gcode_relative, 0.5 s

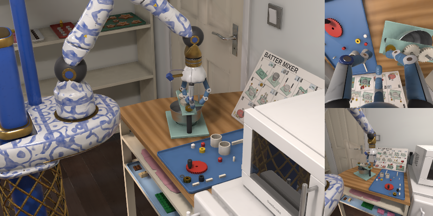R 467 -143 960, 0 -1 -100, 63 78 0, 38, tips 0 -26 147, 23 13 147, -24 14 146. Base. Camera -266 -1564 1753, 35 82 -45, 91 -41 -4

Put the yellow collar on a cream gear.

G91 G1 X-13.6 Y-75.1 Z-43.7 A-0.1 B-0.3 C-18.7 S29.4
M100 (thumb) 0.0 2.0 -0.7
M100 (index) -1.9 -0.6 -0.6
M100 (middle) 2.8 -1.6 0.4
